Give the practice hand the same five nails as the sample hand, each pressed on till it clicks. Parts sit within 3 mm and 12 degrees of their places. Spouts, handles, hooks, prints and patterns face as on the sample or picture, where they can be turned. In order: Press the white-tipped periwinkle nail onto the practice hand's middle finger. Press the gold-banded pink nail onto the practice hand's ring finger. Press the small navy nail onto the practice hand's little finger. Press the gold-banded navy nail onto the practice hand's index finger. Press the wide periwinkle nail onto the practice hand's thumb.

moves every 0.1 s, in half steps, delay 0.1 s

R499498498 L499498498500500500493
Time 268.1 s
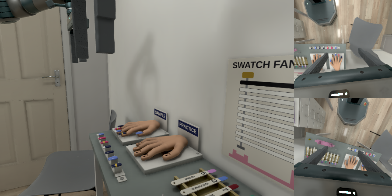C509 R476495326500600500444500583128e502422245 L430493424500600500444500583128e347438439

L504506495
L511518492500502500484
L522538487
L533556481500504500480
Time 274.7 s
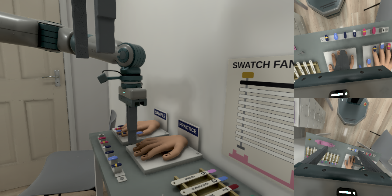C509 R476495325500600500444500583128e502422245 L487558380500600500456500590000e410470412

L503490510500474500500
L505486518500462500500
L508486521500456500505
L511486526500454500500
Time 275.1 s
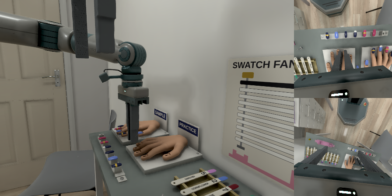C509 R476495325500600500444500583128e502422245 L487557382500600500445500584010e410470412

L515486531500452500506
L517486534500452500500
L518486539502454499505
L519488541502454499500
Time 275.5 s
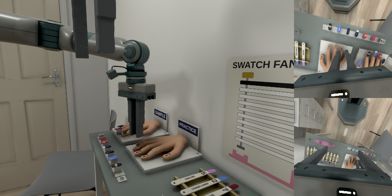C509 R476495325500600500444500583128e502422245 L490555387499600500423500564021e411469412

L522490541502454499506
L523494543500452500500
L523496543500452500503
L523498543500454500500
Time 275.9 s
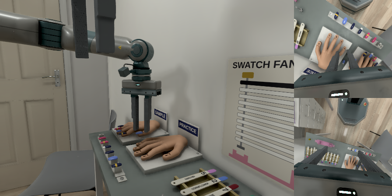C509 R476495325500600500444500583128e502422245 L494553393500600500410500543032e412469411

L523500543502454499500
L523504543502454499500
L523508543502452499500
L522514538502452499500
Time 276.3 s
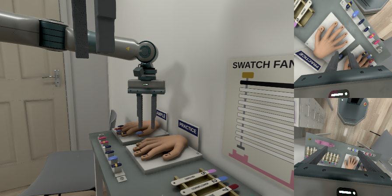C509 R476495325500600500444500583128e502422245 L498554401499600500401499515035e415470407

L521518534502454499500
L516522530502454499500
L515522524502454499500
L510526517502452499500
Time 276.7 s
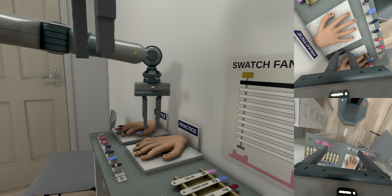C509 R476495325500600500444500583128e502422245 L503557409499600500402499483035e420474402

L506526513502454499500
L503524508502458499500
L501518504502466499500
hold
